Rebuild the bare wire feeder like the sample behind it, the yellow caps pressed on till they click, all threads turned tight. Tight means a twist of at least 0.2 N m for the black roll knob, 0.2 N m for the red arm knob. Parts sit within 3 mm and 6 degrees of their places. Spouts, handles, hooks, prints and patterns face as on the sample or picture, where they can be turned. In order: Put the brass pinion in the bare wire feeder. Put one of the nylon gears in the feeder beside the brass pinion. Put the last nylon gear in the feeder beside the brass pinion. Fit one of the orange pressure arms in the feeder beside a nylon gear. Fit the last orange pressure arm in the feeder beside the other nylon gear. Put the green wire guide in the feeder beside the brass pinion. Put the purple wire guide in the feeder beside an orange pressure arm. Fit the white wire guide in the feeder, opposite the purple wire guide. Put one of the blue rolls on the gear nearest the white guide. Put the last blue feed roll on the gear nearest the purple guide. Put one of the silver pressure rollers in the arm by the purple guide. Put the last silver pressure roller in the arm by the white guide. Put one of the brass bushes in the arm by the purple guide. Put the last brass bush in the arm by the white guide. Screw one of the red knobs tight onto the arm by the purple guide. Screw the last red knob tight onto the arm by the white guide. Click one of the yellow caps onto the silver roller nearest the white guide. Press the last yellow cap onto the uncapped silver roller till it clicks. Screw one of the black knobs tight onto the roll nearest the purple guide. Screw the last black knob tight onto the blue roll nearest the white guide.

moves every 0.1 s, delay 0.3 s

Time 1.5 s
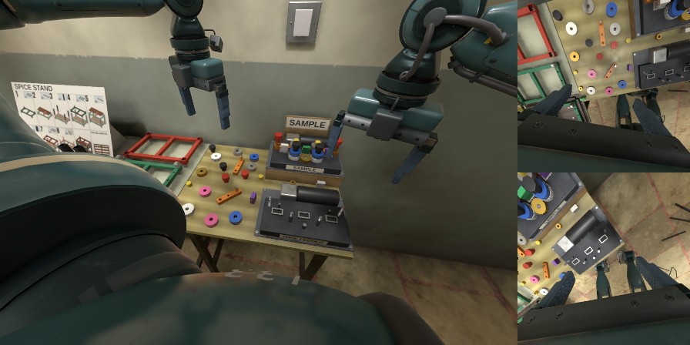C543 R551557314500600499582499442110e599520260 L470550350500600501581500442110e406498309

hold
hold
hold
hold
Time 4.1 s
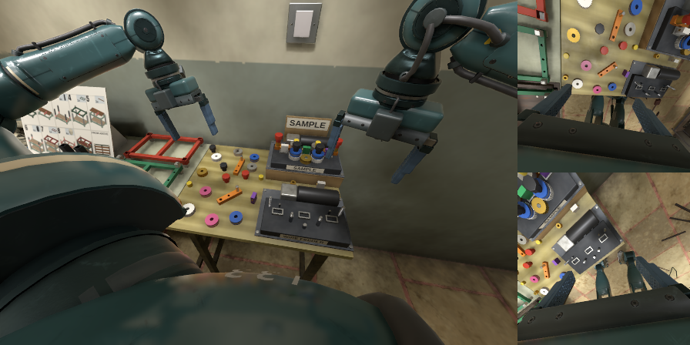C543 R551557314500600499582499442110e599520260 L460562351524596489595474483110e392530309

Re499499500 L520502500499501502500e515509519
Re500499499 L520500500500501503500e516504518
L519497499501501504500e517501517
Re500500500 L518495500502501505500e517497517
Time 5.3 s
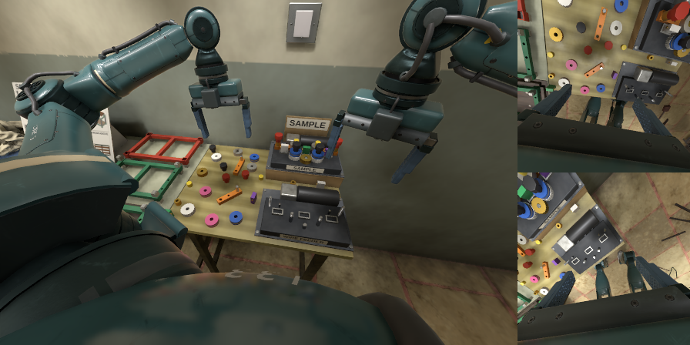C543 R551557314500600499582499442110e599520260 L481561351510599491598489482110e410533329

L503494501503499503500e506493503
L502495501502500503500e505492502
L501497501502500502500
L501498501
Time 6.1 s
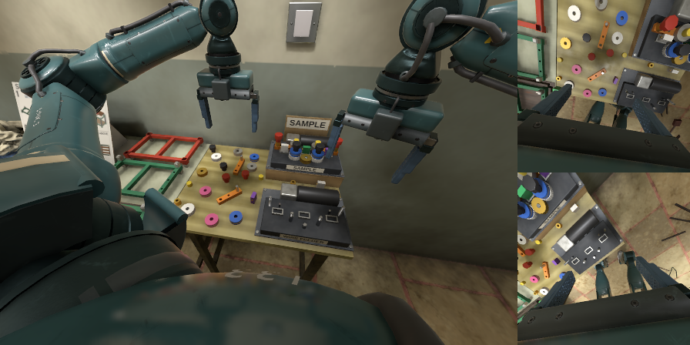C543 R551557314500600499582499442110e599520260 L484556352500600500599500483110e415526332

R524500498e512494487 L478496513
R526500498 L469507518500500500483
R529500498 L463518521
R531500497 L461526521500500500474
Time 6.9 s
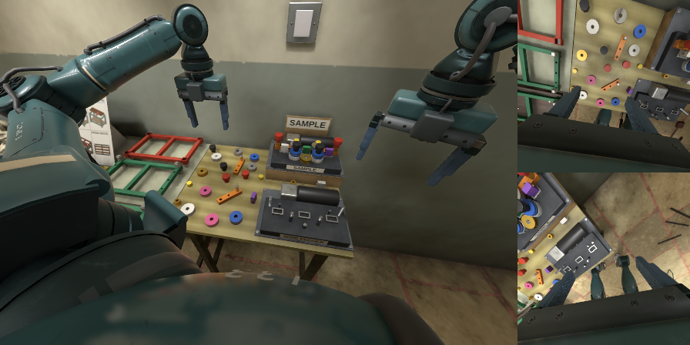C543 R568557312500600499582499442110e607518252 L465562362501600500599499483076e406532326

R539500497 L476546514
R538500496 L480548511
R538500496 L485548508
R537500496 L488546506
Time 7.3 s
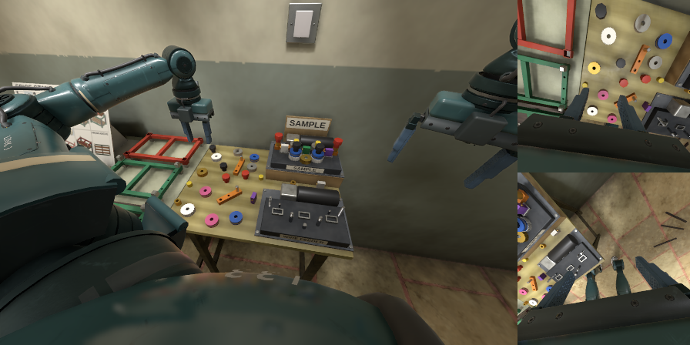C543 R584557311500600499582499442110e612517245 L453580370500600500599500483052e399537319

R535500497 L493539503
R533500497 L496530501
R531500497 L499522501501500500500
R528500497 L500516500
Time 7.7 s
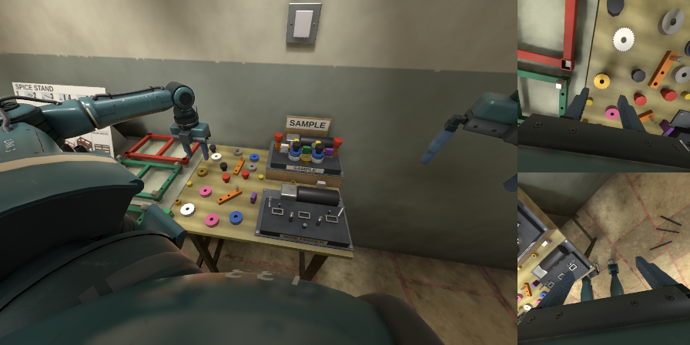C543 R599557309500600499582499442110e616519240 L447600373500600500599500483052e397539317

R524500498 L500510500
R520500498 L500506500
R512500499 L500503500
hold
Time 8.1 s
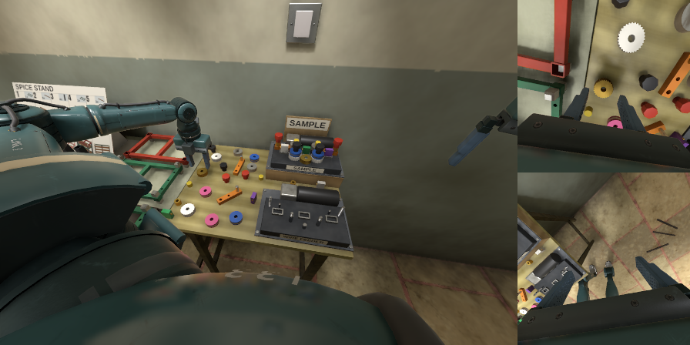C543 R612557308500600499582499442110e618520237 L446608374500600501599500483052e398539317

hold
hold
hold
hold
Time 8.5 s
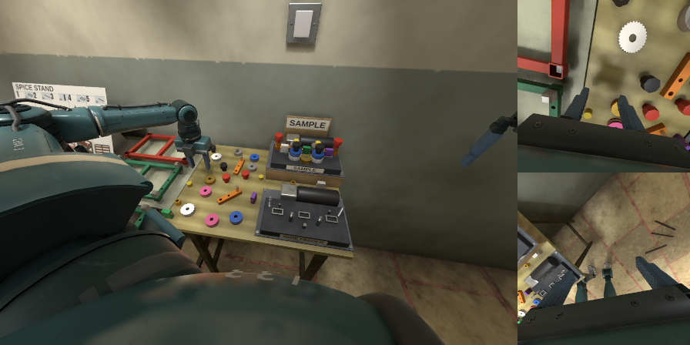C543 R616557308500600499582499442110e619520236 L446610374500600501599500483052e398540317

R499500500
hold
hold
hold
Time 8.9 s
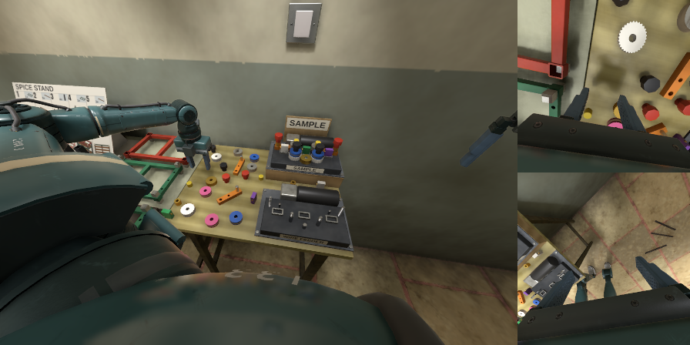C543 R616557308500600499582499442110e619520236 L446609374500600501599500483052e398540317

L502493499500502500500
L504486496500505500500
L510483489500508500500
L516486483500510500500
L521493479500512500500
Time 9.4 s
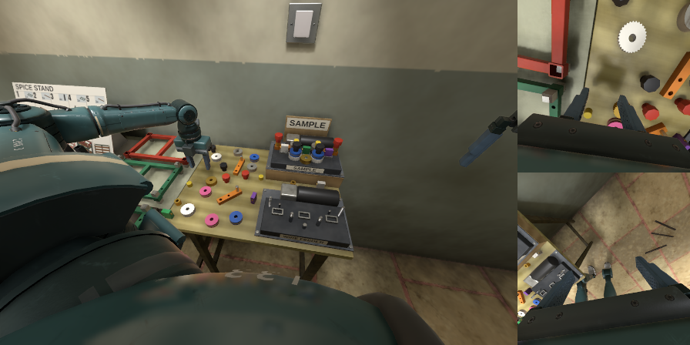C543 R616557308500600499582499442110e619520236 L447609373500600501598500482052e398539317

L522502478500512500500
L517510483500510500500
L510515489499507500500
L504514495499504500500
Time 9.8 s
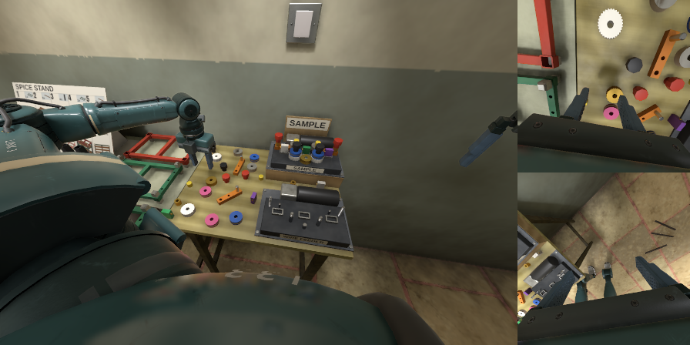C543 R616557308500600499582499442110e619520236 L452603367500600501595500469052e397539316

L501511498
L500508500
L500506500
hold
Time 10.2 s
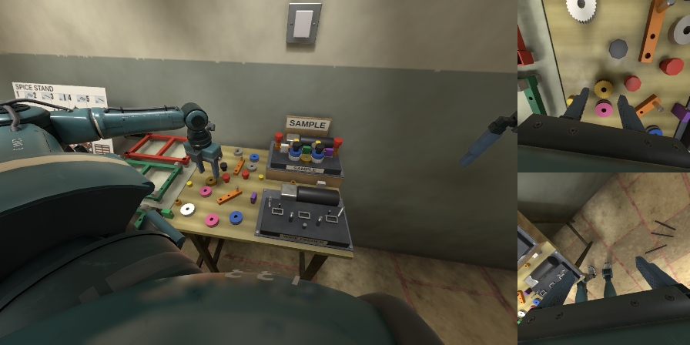C543 R616557308500600499582499442110e619520236 L458608362500600501591500459052e398539317

hold
hold
L500506500
L500512500
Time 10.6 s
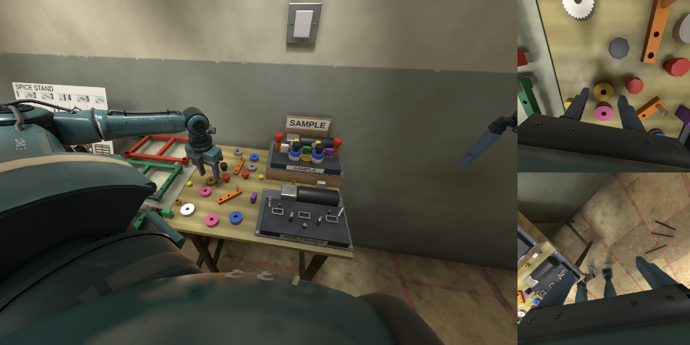C543 R616557308500600499582499442110e619520236 L458610362500600501591500458052e398540318

L499514500
L500512500
L500509501
L500507501
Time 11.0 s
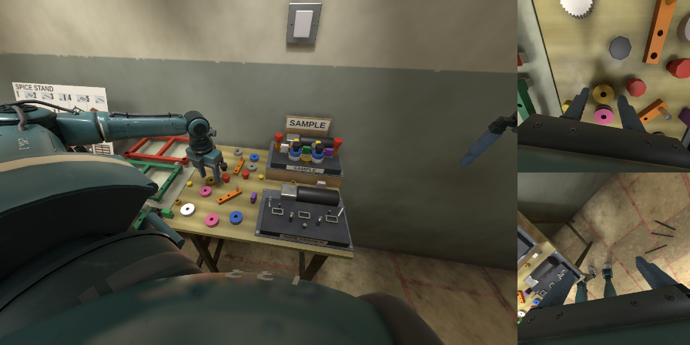C543 R616557308500600499582499442110e619520236 L458614362500600501591500458052e398540318

hold
hold
L500500499500500500481
hold
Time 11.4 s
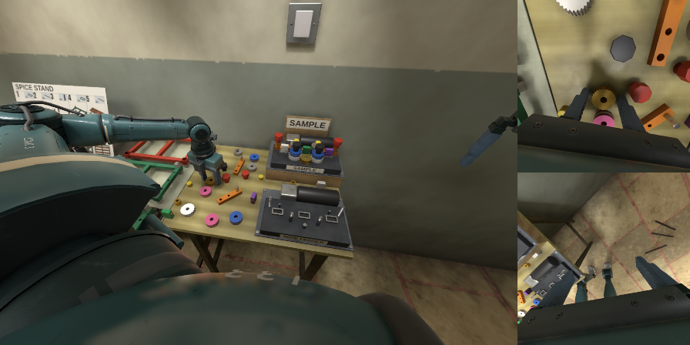C543 R616557308500600499582499442110e619520236 L458617362500600501591500458052e399540319

L500500500
hold
hold
L500500500500500500495
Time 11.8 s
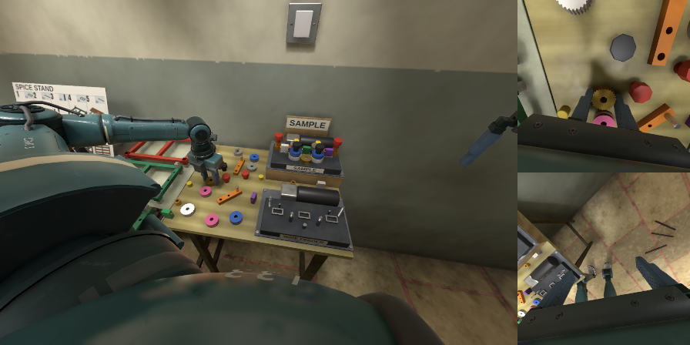C543 R616557308500600499582499442110e619520236 L458617362500600501591500458038e399540319

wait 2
L501491499500500500507
L503480498
L512471493
L521467486
L532468480
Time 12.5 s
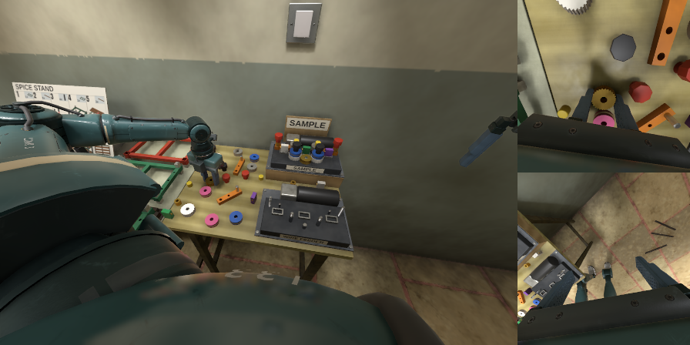C543 R616557308500600499582499442110e619520236 L458616362500600501591500458037e399540319

L538472475
L542478472
L544482471
L545485471
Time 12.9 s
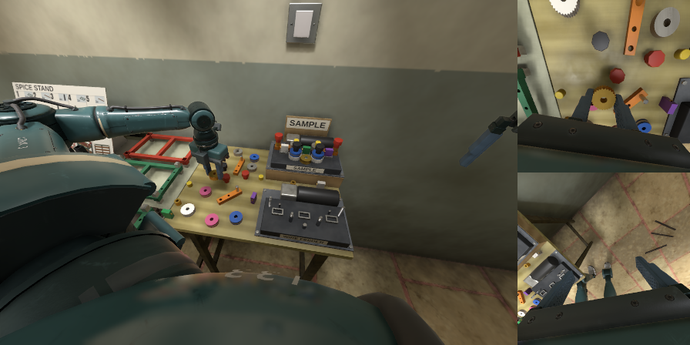C543 R616557308500600499582499442110e619520236 L466603357500600501591500458037e400539320

Re500500500 L546488470e534494526
L547491469e539492526
L546493470
L547495469
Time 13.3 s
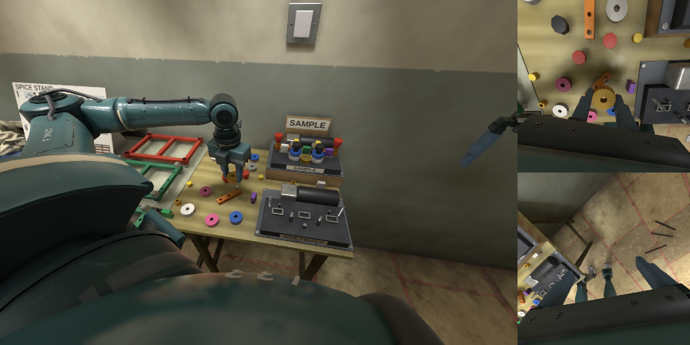C543 R616557308500600499582499442110e619520236 L484595345500600501591500458037e410539329

L547497469
L547500469
L547502470e557499512
L545506470e557498507
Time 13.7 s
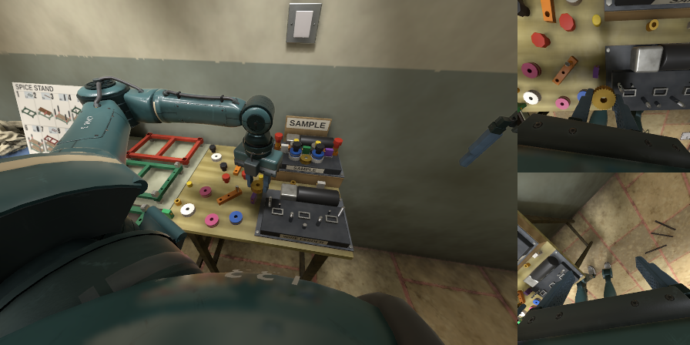C543 R616557308500600499582499442110e619520236 L503592331500600501591500458037e429536340

L542510473
L533515478
L523517485
L511517492
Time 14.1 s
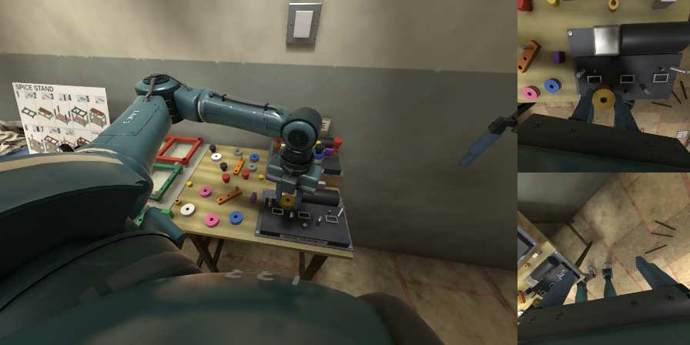C543 R616558308500600499582499442110e619520236 L523593319500600501591500458037e452536345

L504514497
L500511500
L500507500
hold
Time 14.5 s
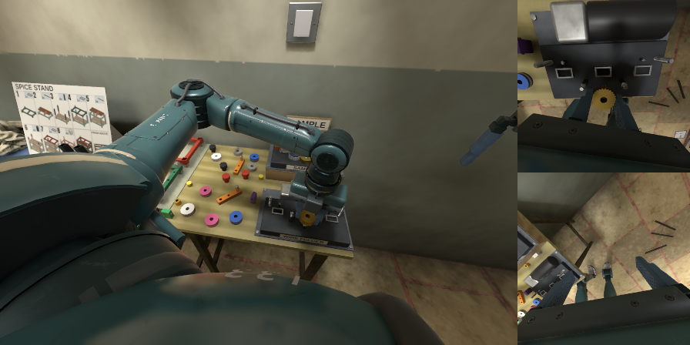C543 R616557308500600499582499442110e619520236 L533600312501600500591500458037e466539345

hold
hold
L499504500
L499508500
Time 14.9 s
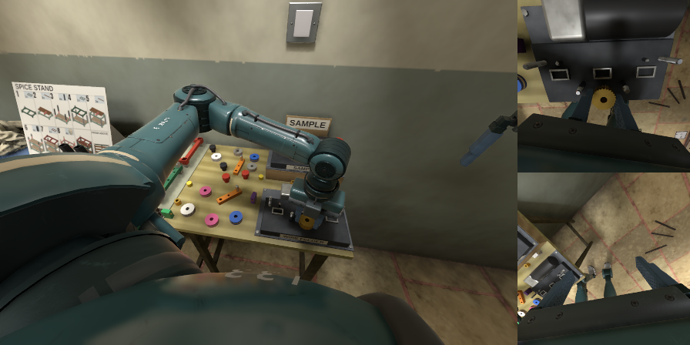C543 R616557308500600499582499442110e619520236 L534603312501600500591499458037e466541345

L499511500
L499511500
L499511500
L500508500
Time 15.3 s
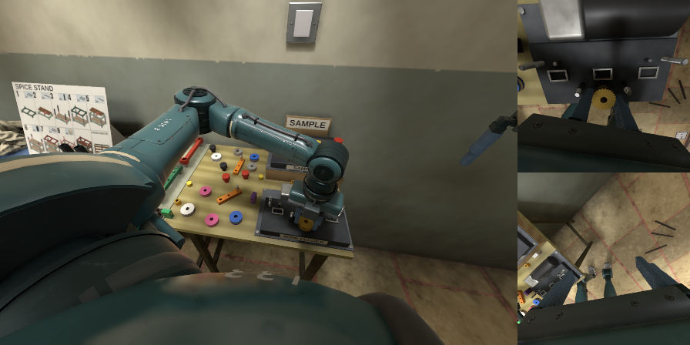C543 R616557308500600499582499442110e619520236 L533605312501600500591499458037e466542345

L500504500
hold
R500500500
hold
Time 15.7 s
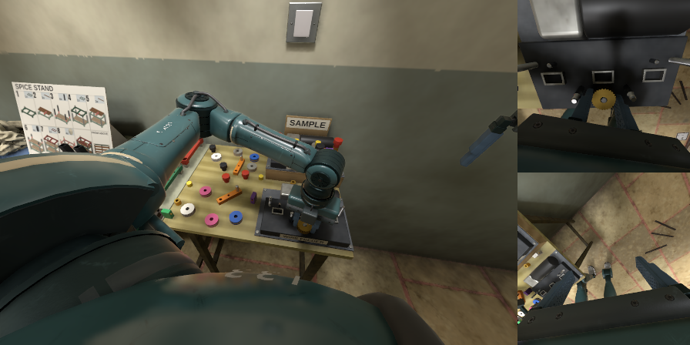C543 R616557308500600499582499442110e619520236 L533609312501600500591499458037e466544345

L500502500500500500510
L500501500500500500505
L500498500
L500490501
L499481501500501500500
L495471501500505500500e493481502
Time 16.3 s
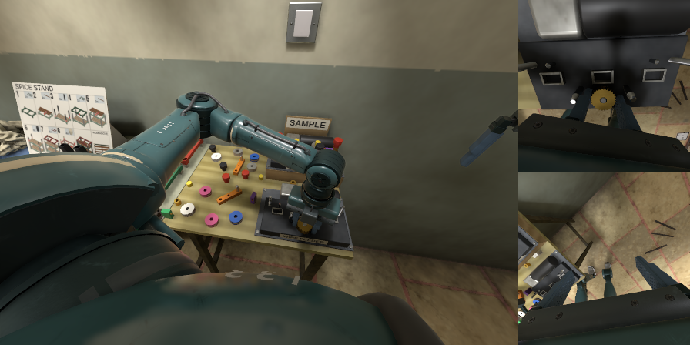C543 R616557308500600499582499442110e619520236 L533609312501600500591499458042e466545345

L488465503500508500500
L476465506500511500500
L463469508500514500504
L454476510500515500500
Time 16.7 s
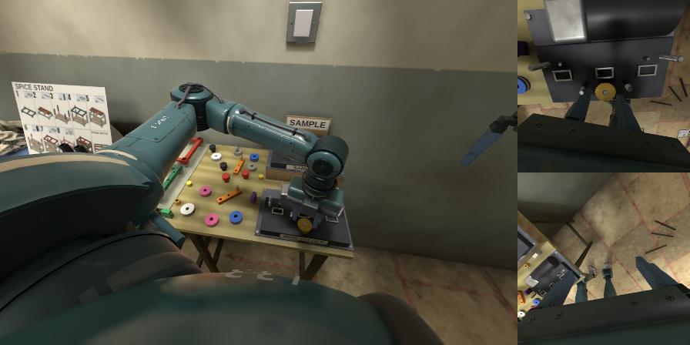C543 R616557308500600499582499442110e619520236 L532600312501600500589499454042e465540345

L450484510500516501503
L448492511500517501500
L448497511500517501503
L448500512500518501500
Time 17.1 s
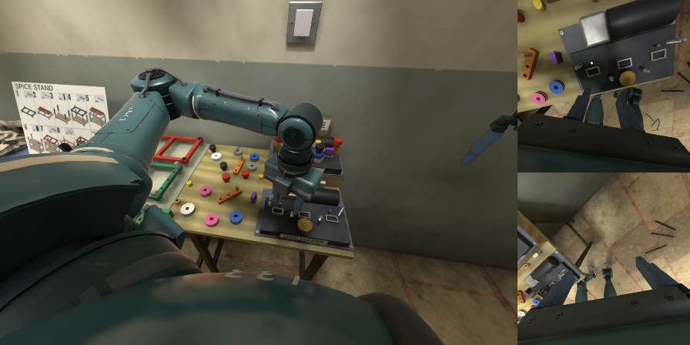C543 R616557308500600499582499442110e619520236 L516588316501600501578499438049e449534345

L447503512500518501503e437502469
L449506512500518500500
L450509513500518500500
L449511513500518501500
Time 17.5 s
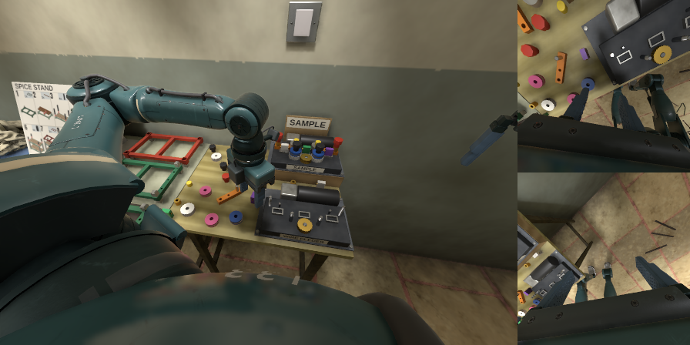C543 R616557308500600499582499442110e619520236 L494587320501600501560501420055e423535337

L449513513500517501500
L449516510500516500500
L450519508500516500500
L454521506500514501500
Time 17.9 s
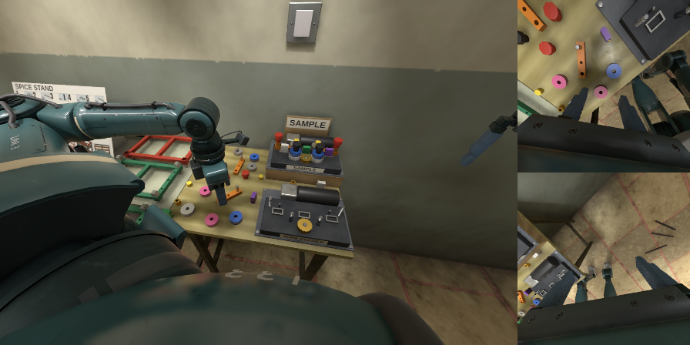C543 R616557308500600499582499442110e619520236 L473591326501600501537501407055e400538319

L460523506500512501500
L469524505500509500500
L479522504501506500500
L489518502e498501494
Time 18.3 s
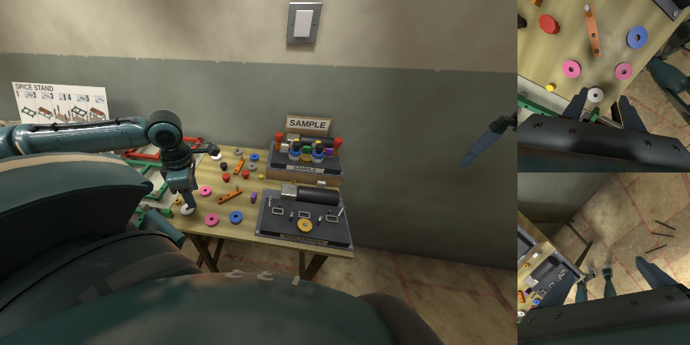C543 R616557308500600499582499442110e619520236 L453600329501600501517501401055e386539297

L497514500
L500510500500500500500
L500506500
hold
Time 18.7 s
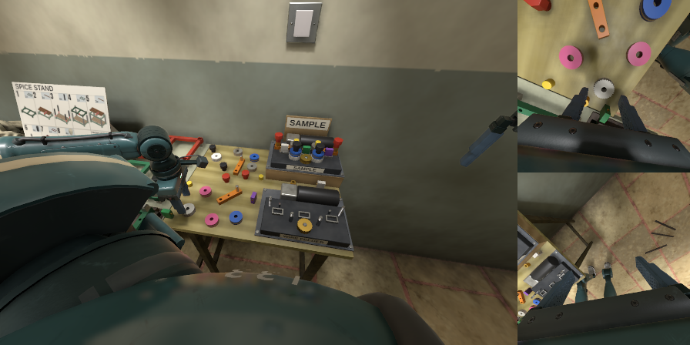C543 R616557308500600499582499442110e619520236 L445608330501600501510501400055e383538289

L500501500
hold
hold
L500505500
L500511500
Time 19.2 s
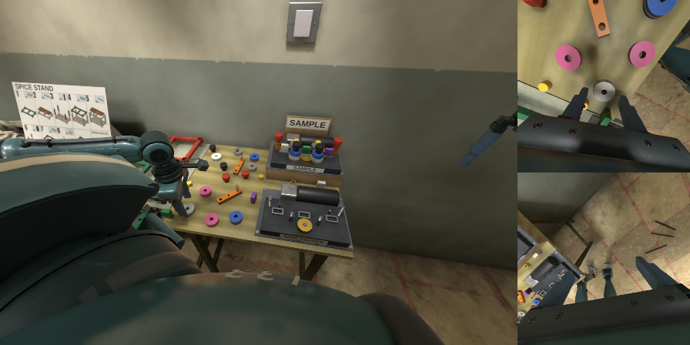C543 R616557308500600499582499442110e619520236 L445610330501600501510501400055e383538290

L501514500
L501512500
L500509499
L500506500
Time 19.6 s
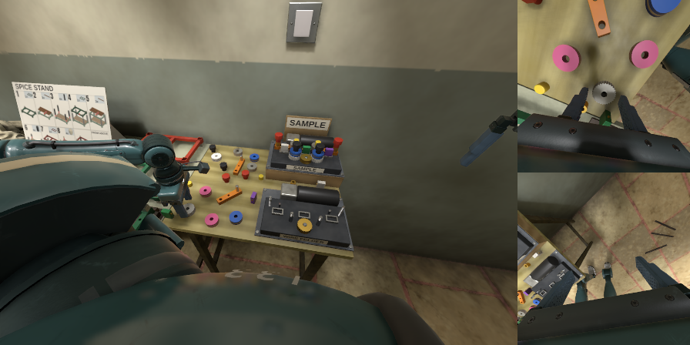C543 R616557308500600499582499442110e619520236 L445613330501600501510501400055e383538291

L500503500
L500501500
hold
L500500500500500500481
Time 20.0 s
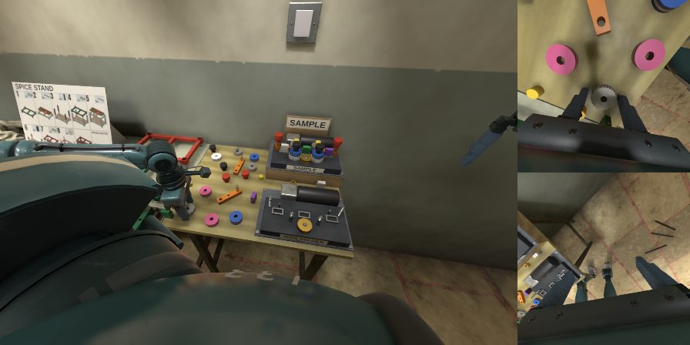C543 R616557308500600499582499442110e619520236 L445617330501600501510501400055e384537293

hold
hold
hold
hold
hold
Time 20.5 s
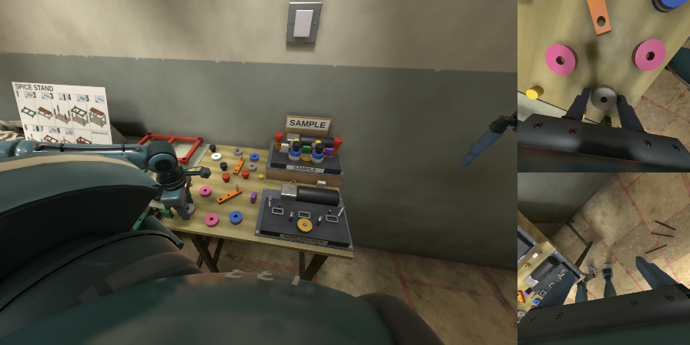C543 R616557308500600499582499442110e619520236 L445617330501600501510501400045e384537293

L500500500500500500496
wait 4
L501491500
L503481499
L509472498
L517468497e502505507
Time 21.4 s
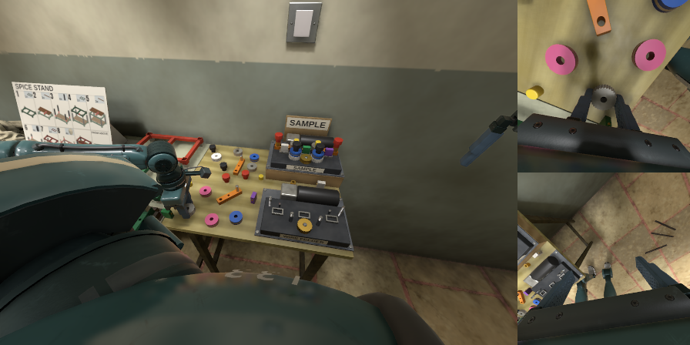C543 R616557308500600499582499442110e619520236 L445617330501600501510501400040e384537293

L529466496e507507520
R500500500 L538467495
L544472494
L547477493
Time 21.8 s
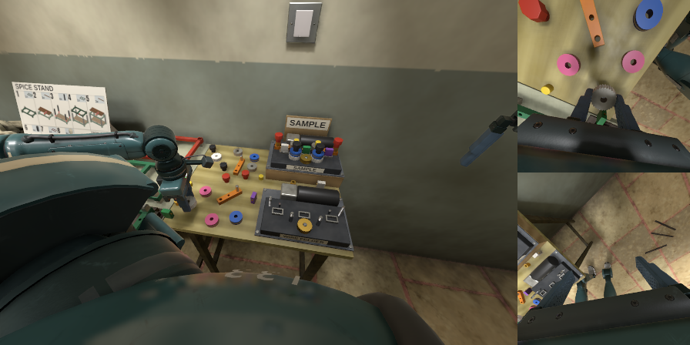C543 R616557308500600499582499442110e619520236 L450605329501600501510501401040e384538293

L549481492
L550484491
L551487491
L551489491e553492544
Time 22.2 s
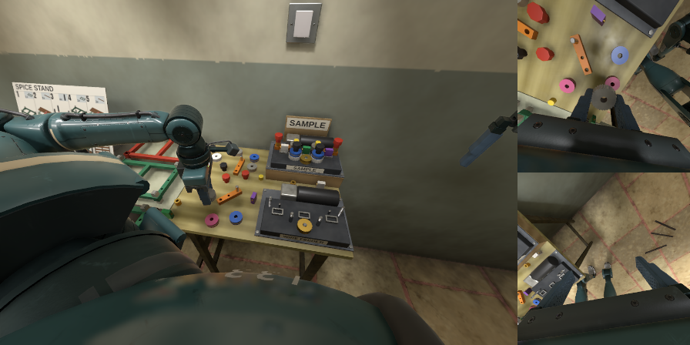C543 R616557308500600499582499442110e619520236 L469594326500600502510502400040e392539310

L551492491e555491538
L552494491e558489532
L553498491e561492526
L551500492e557497520
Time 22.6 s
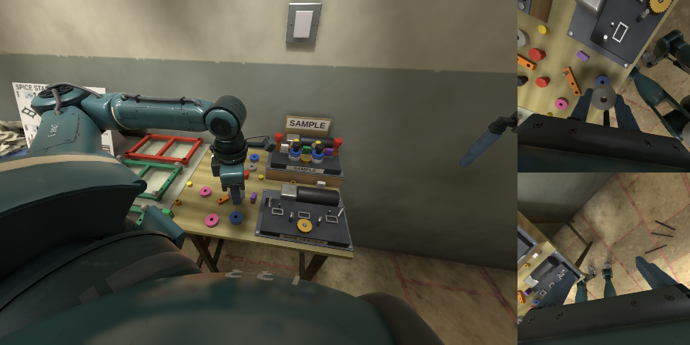C543 R616558308500600499582499442110e619521236 L490589323500600501510501400040e412537331

L549503492e554501515
L544509493e549502509
L534515495
L522517497
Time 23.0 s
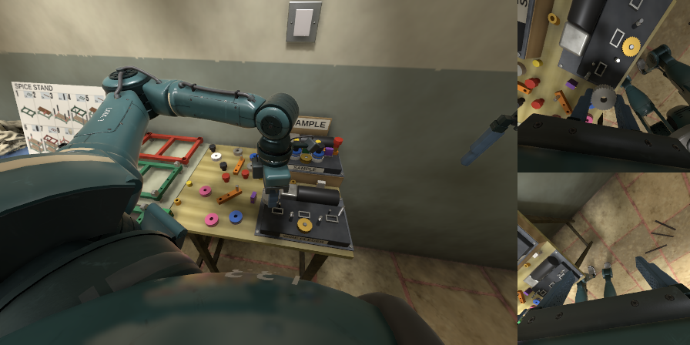C543 R616557308500600499582499442110e619521236 L511587319500600501510501400040e437533343

L511515498
L503513499
L500510500
L500506500
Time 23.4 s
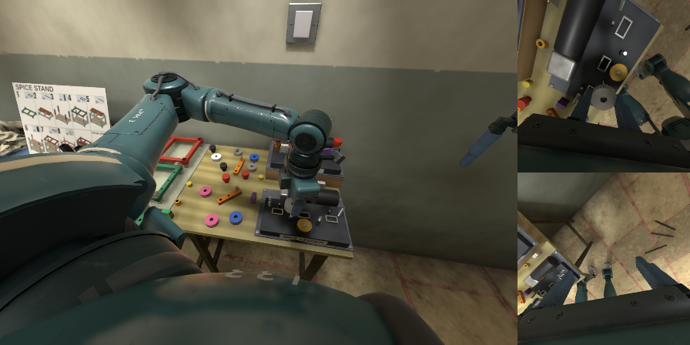C543 R616558308500600499582499442110e619520236 L524593317501600501510501400040e454535345

L500502500
L500501500
hold
hold
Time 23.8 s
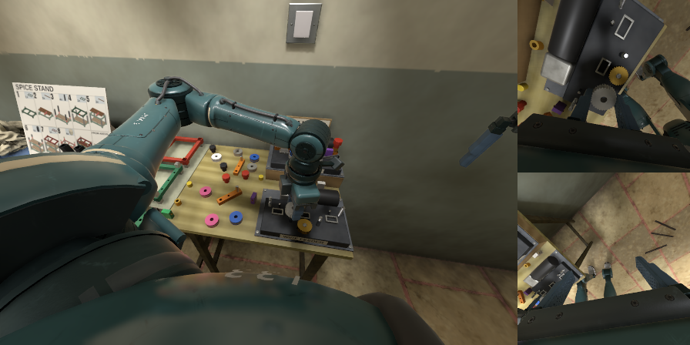C543 R616557308500600499582499442110e619520236 L525597317501600501510501400040e455538345

L499503500
L499507500
L499510500
L500511501
L500514500
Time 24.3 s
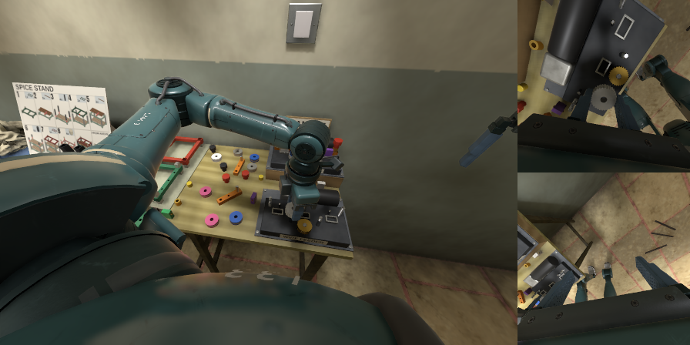C543 R616558308500600499582499442110e619520236 L525598317501600501510501400040e455538346

L500516500
L500517500
L500515500
L500512500
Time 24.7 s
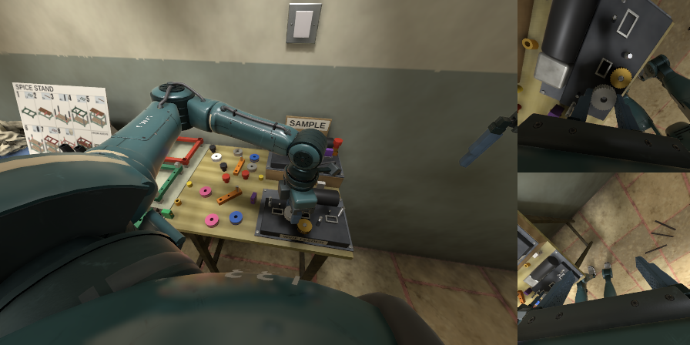C543 R616558308500600499582499442110e619520236 L524602317501600501510501400040e455541345

L500508500
hold
hold
hold
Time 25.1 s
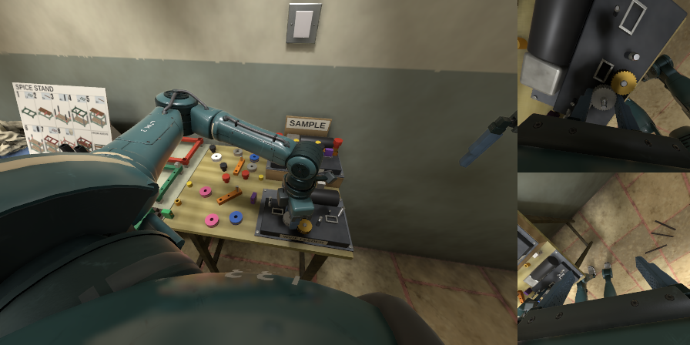C543 R616558308500600499582499442110e619520236 L525609317501600501510500400040e455544345

L500501500500500500510
L500499500500500500506
L500492500
L500484500
L500478501e501485500
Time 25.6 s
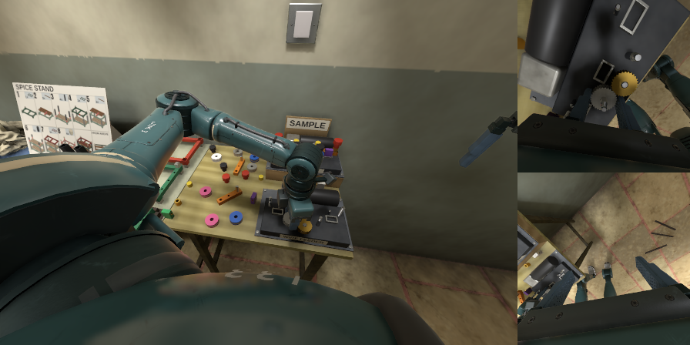C543 R616558308500600499582499442110e619520236 L525609317501600501510500400046e455544345

L498474504
L488473515500502501500
L478475527500503501500
L470482535500503500500
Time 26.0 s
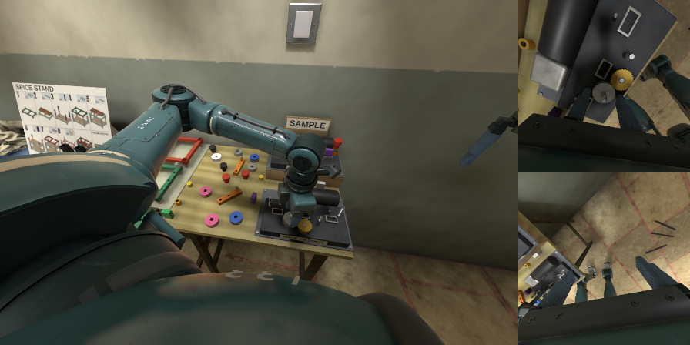C543 R616558308500600499582499442110e619520236 L525603317501600501510501400046e455541345

L466487540500503500503
L464491542500504500500
L464494543500504500500
L464497542500504500500
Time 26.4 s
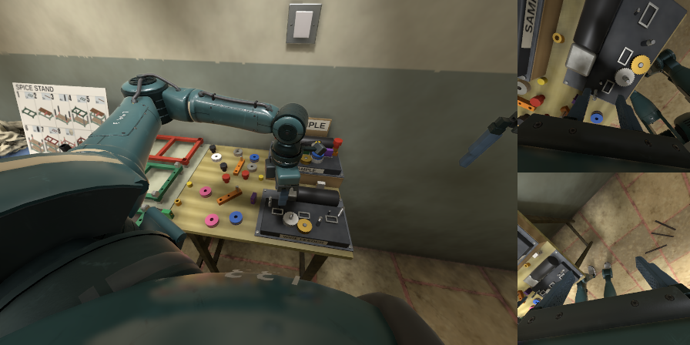C543 R616558308500600499582499442110e619520236 L515593329501600501506501400046e443536344

L464498543500504501505
L463500543500505501500
L463502543500505500500
L463504543501504500500e482499488
